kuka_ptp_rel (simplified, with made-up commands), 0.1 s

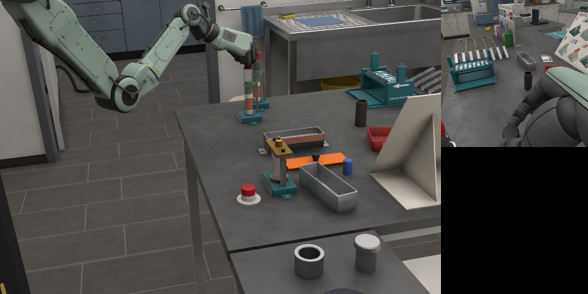R joints -15 30 91 -30 -78 84, 809 98 212, 56 27 -78, 47 -88 3, 8, tips 20 37 148, 21 73 150, 8 54 76, -14 51 68. Torso joints 745. Base. Camera -282 -1165 647, 55 73 -41, 78 -62 -5

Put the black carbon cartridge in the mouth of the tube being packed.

PTP_REL {A1 -0.08, A2 -0.10, A3 -0.54, A4 -0.20, A5 0.36, A6 0.19}
GRIP(0.0)
